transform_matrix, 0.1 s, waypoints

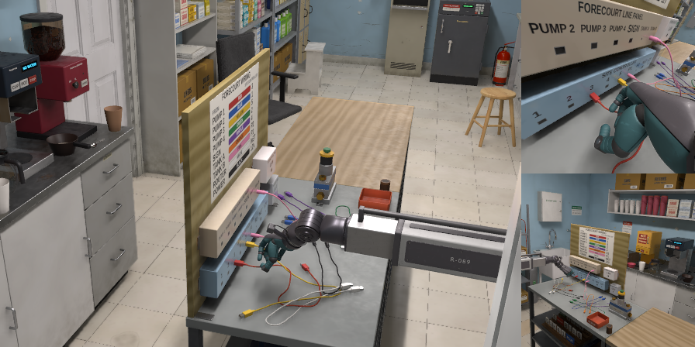R 772 -75 90, 40 24 -88, 46 -89 -4, 11, tips 17 27 104, 17 68 105, 6 37 87, -9 31 78, -18 32 70. Base. Camera 385 1385 1028, 24 -89 -40, -96 -27 2
matrix: 0.794 0.457 0.401 0.772 0.390 -0.889 0.241 -0.075 0.466 -0.035 -0.884 0.090; gripper: 0.011; thumb: 0.017 0.027 0.104; index: 0.017 0.068 0.105; middle: 0.006 0.037 0.087; ring: -0.009 0.031 0.078; little: -0.018 0.032 0.070
base: 0.000 0.000 0.000

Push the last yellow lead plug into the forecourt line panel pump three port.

matrix: 0.698 0.669 0.254 0.750 0.615 -0.742 0.266 0.002 0.367 -0.030 -0.930 0.061; thumb: 0.017 0.027 0.103; index: 0.017 0.069 0.106; middle: 0.006 0.037 0.088; ring: -0.009 0.031 0.076
